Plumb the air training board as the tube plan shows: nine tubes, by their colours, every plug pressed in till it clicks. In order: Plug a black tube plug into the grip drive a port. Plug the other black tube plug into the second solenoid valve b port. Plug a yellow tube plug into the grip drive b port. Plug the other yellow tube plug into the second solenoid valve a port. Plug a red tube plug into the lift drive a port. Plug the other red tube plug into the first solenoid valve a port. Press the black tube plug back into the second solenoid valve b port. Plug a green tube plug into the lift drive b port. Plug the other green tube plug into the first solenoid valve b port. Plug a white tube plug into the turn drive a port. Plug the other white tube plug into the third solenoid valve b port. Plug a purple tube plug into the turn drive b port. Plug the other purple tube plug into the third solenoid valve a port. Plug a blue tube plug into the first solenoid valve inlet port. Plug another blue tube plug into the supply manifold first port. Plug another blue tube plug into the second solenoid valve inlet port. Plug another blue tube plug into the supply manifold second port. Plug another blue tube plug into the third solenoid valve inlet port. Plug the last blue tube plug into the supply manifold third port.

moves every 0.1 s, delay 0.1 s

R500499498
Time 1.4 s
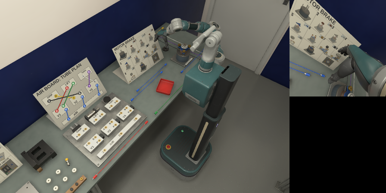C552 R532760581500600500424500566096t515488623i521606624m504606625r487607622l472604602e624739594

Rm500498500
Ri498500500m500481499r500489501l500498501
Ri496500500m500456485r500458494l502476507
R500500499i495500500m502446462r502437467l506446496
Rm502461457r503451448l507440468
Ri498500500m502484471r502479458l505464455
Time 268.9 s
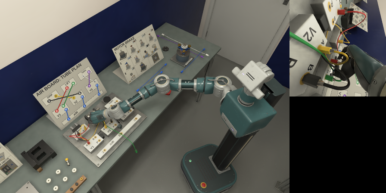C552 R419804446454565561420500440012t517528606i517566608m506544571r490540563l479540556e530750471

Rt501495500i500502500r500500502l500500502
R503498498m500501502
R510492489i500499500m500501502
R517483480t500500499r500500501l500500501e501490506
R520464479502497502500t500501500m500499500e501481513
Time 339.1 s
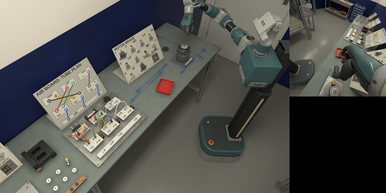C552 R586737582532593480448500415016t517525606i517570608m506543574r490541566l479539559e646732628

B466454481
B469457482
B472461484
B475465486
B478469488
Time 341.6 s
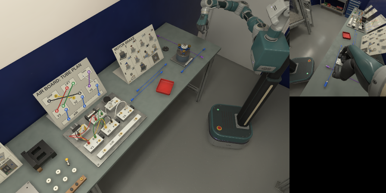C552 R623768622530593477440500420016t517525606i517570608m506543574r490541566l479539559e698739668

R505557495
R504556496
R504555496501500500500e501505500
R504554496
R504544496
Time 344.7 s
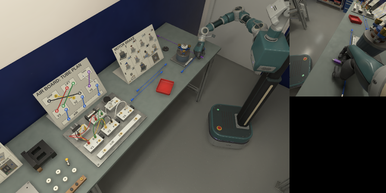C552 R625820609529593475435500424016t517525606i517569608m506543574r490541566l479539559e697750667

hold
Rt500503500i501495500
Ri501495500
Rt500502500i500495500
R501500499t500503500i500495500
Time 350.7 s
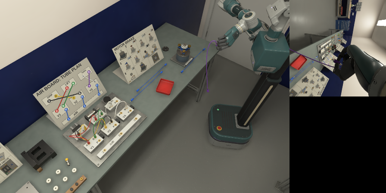C552 R606707508427564525468500405001t519534606i519556608m507545562r490543556l478541551e638690599

hold
hold
hold
hold
hold
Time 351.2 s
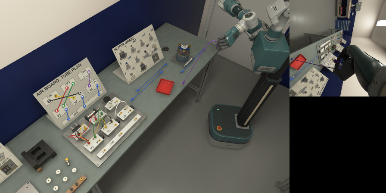C552 R606706508426563525468500405002t519534606i519557608m507545562r490543556l478541551e639689599

hold
hold
hold
hold
hold
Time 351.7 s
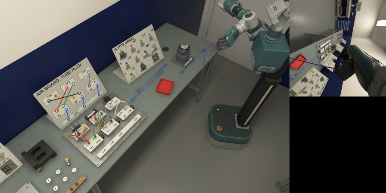C552 R606706508426563525468500405002t519534606i519557608m507545562r490543556l478541551e639689599

hold
hold
hold
B501503500
B504509500
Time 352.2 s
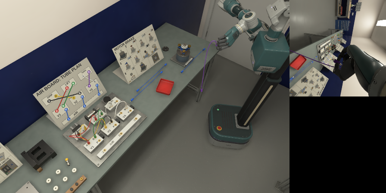C552 R606706508426563525468500405002t519534606i519557608m507545562r490543556l478541551e639689599

B509517500
B513525500
B517533500
B520541500
B523547500
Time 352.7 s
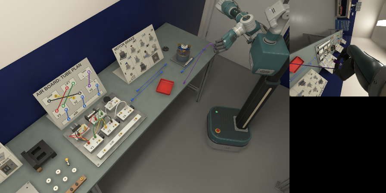C552 R599707499426563525468500405002t519534606i519557608m507545562r490543556l478541551e632690590

B525552500
B528556500
B530560500
B532563500
B532565500
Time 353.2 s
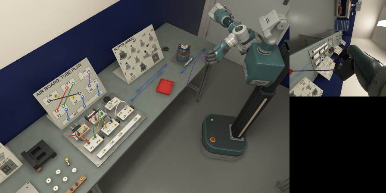C552 R582706474426563524468500405001t519534606i519557608m507545562r490543556l478541551e615690565

B533566500
B532566500
B532564500
B530561500
B529558500
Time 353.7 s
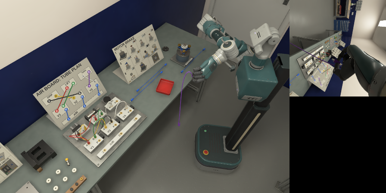C552 R560707442426563525468500405002t519534606i519557608m507545562r490543556l478541551e593689534

B526554500
B524548500
B521542500
B518535500
B514528500
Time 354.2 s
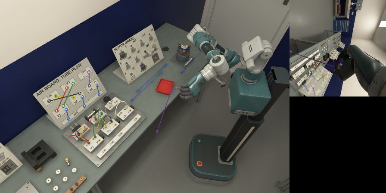C552 R543707417426563525468500405002t519534606i519557608m507545562r490543556l478541551e576689509

B510520500
B506512500
hold
hold
hold
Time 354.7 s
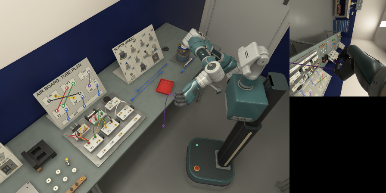C552 R537707409426563525468500405001t519534606i519557608m507545562r490543556l478541551e570689500

hold
hold
hold
hold
Rt499505498i501493495
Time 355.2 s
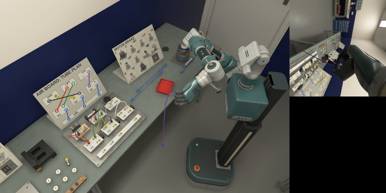C552 R537707409426563525468500405001t519534606i519557608m507545562r490543556l478541551e570689501

hold
hold
hold
hold
hold
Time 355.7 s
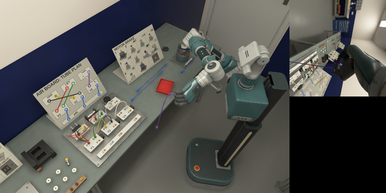C552 R537706409426563525468500405002t518534606i518557608m507545562r490543556l478541551e570689501

hold
hold
hold
hold
hold
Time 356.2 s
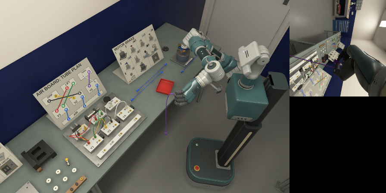C552 R537706409426563525468500405002t518534606i519557608m507545562r490543556l478541551e570689501

hold
hold
R501514500500499500500
R501529502500498501500
R500543503500497501500
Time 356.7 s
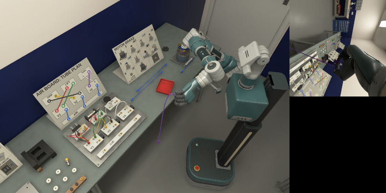C552 R537708409426563524469500405002t518534606i519557608m507545562r490543556l478541551e570690501

R500550504501496502500
R501555504501496502500
R501555503501496502500e490527510
R501555503500496501500e491528509
R500555504500496501500
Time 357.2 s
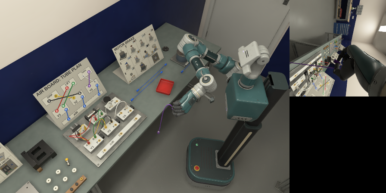C552 R537734412423561520475500403002t518534606i519557608m507545562r490543556l478541551e564703506

R497555507501496501500
R493555510501496502500
R488552513500497502500
R483549517500497501500e503533523
R477543522501497501500
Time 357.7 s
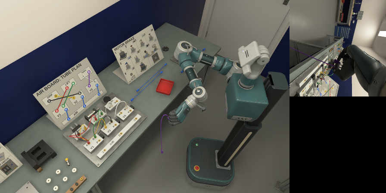C552 R534762416420559515482499402002t518534606i519557607m507545562r490543556l478541551e561722513

R471538526501497501500
R466531529
R463525531500499500500
R461517532e515506526
R459512533500499501500e514501522
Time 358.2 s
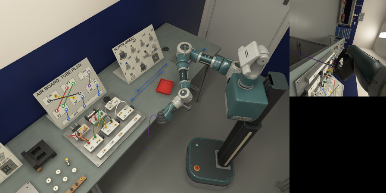C552 R518780430419558512485500401002t518534606i519557607m507545562r490543556l478541551e566734528

R458507533t500506497i502492496e512495518
R457506533t500505497i502493496
R457504533t500506497
R458505533i501492495
R458504533t500505498i500493496
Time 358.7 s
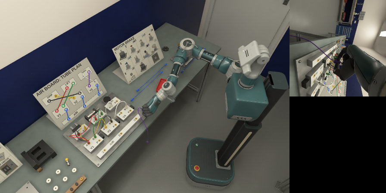C552 R495785447419557511486500401002t518534606i520557608m507545562r490543556l478541551e572732536

R458505533
R457505533
R458505533
R458505532
R458505532
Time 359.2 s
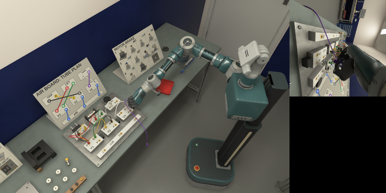C552 R473789465419557511486500401002t518534606i519556608m507545562r490543556l478541551e570727534

R459506532
R463508529t500507497i501492497
R473514521
R484518513e491525487
R494515506e496522496
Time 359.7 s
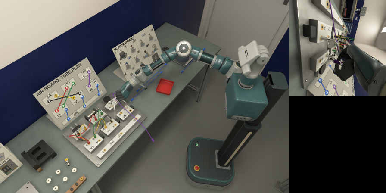C552 R453793481419558511486500401002t518534607i518556609m507545562r490543556l478541551e563724520

Rt501508496i502492495e498512499
R501499499
hold
hold
R501500499
